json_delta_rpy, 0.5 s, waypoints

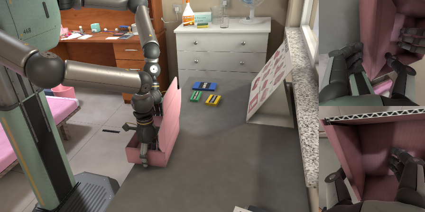R 568 -81 781, 0 -1 -100, -8 100 -1, 86, tips 0 -52 145, 23 51 147, 0 51 147, -23 51 147. L 520 100 803, 13 -44 -89, 4 -89 45, 53, tips 0 41 145, 23 -28 146, 0 -29 147, -23 -31 146. Base. Camera 936 -778 1439, -35 80 -49, 93 35 -10

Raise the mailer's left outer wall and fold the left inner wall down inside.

{"right": {"position": {"x": -2.7, "y": -2.0, "z": -9.3}, "rotation": {"roll": -2.1, "pitch": 0.0, "yaw": 0.1}, "grip": 0.72, "thumb": {"thumb_x": 0.0, "thumb_y": 0.1, "thumb_z": 0.3}, "index": {"index_x": 0.0, "index_y": -3.5, "index_z": 0.4}, "middle": {"middle_x": 0.0, "middle_y": 4.5, "middle_z": 0.5}, "ring": {"ring_x": 0.0, "ring_y": -1.9, "ring_z": 1.0}}, "left": {"position": {"x": 0.8, "y": 1.4, "z": -3.7}, "rotation": {"roll": 6.8, "pitch": 0.4, "yaw": 0.4}, "grip": 0.24, "thumb": {"thumb_x": 0.0, "thumb_y": -6.7, "thumb_z": -0.5}, "index": {"index_x": 0.0, "index_y": 5.3, "index_z": -0.9}, "middle": {"middle_x": 0.0, "middle_y": 5.5, "middle_z": -0.9}, "ring": {"ring_x": 0.0, "ring_y": 4.2, "ring_z": 0.0}}, "base": {"forward": 0.1, "left": 0.1, "turn_left": 0.0}}
